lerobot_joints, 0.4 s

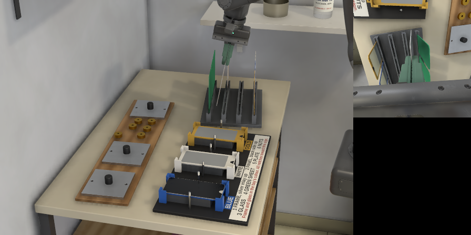R joints 9 30 84 2 56 67, 562 -134 230, 17 1 -98, 96 23 17, 1. Torso joints 469. Base. Camera 17 1526 948, 35 -81 -47, -92 -39 -2
{"j1.pos": 8.6, "j2.pos": 29.9, "j3.pos": 84.4, "j4.pos": 2.4, "j5.pos": 55.9, "j6.pos": 66.8, "grip.pos": 1, "t1.pos": 469.0, "forward.pos": 0.0, "left.pos": 0.0, "turn_left.pos": 0.0}

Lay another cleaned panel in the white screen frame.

{"j1.pos": -1.6, "j2.pos": 22.5, "j3.pos": 102.9, "j4.pos": 3.9, "j5.pos": 30.8, "j6.pos": 77.4, "grip.pos": 0, "t1.pos": 469.0, "forward.pos": 0.0, "left.pos": 0.0, "turn_left.pos": 0.0}
